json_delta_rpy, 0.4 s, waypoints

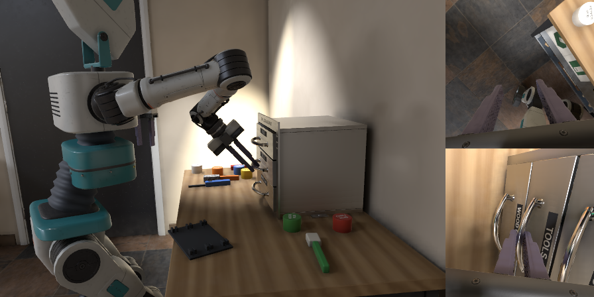R 494 -253 132, 57 -34 -75, 64 -38 67, 13. L 332 329 159, 0 0 -100, 50 -87 0, 62. Base. Camera -200 -1098 417, 55 81 -20, 82 -56 -4

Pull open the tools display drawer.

{"right": {"position": {"x": -128.1, "y": 73.8, "z": -0.6}, "rotation": {"roll": 11.0, "pitch": 18.2, "yaw": 2.1}, "grip": 0.00}, "left": {"position": {"x": -0.8, "y": 0.4, "z": 0.3}, "rotation": {"roll": -0.1, "pitch": 0.0, "yaw": 0.0}}, "base": {"forward": -0.3, "left": 0.1, "turn_left": 0.0}}
